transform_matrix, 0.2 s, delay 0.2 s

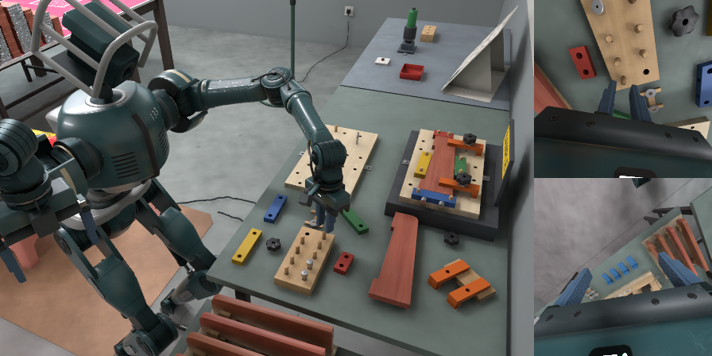R 350 -377 1087, 1 0 -100, 26 97 1, 110. L 580 143 855, 0 0 -100, -94 35 0, 23. Base. Camera 926 -588 1605, -46 65 -60, 83 56 -3
right matrix: -0.966 0.258 0.010 0.350 0.258 0.966 0.004 -0.377 -0.009 0.006 -1.000 1.087; gripper: 0.110
left matrix: -0.346 -0.938 0.004 0.580 -0.938 0.346 0.001 0.143 -0.002 -0.004 -1.000 0.855; gripper: 0.023
base: 0.000 0.000 0.000

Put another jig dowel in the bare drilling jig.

left matrix: -0.346 -0.938 0.005 0.579 -0.938 0.346 0.001 0.144 -0.002 -0.004 -1.000 0.837
